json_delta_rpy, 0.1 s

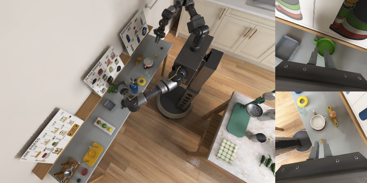R 448 -172 1045, 9 42 -90, 98 -21 0, 15. L 590 474 919, 56 7 -82, 12 -99 0, 22. Base. Camera -6 811 2250, 25 -30 -92, -85 -52 -7

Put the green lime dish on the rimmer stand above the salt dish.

{"left": {"position": {"x": 7.9, "y": 7.2, "z": -5.1}, "rotation": {"roll": 0.3, "pitch": -0.8, "yaw": 2.7}}}
